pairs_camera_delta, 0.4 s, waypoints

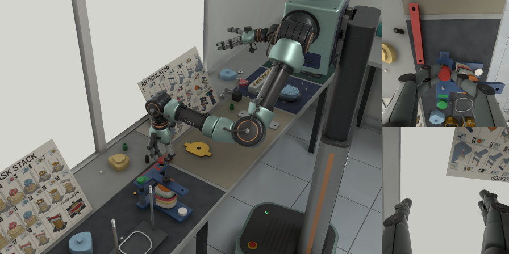R 156 -408 2049, -90 -2 45, -35 65 -68, 126, tips 0 -75 146, 12 74 147, -12 74 147. L -105 114 1627, 0 81 58, 78 36 -51, 18, tips 0 18 145, 12 -16 146, -12 -17 146. Base. Camera 2019, 0 -81 -59

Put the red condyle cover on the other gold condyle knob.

R: position x=+1 y=+0 z=+0 rotation rx=+0.0 ry=+0.0 rz=+0.0 thumb thumb_x=+0 thumb_y=+0 thumb_z=+0 | L: position x=+1 y=+4 z=+3 grip=-15 thumb thumb_x=+0 thumb_y=-20 thumb_z=-9 index index_x=+0 index_y=+15 index_z=-6 middle middle_x=+0 middle_y=+17 middle_z=-7 | base forward=-1 left=+0 turn_left=+0.0
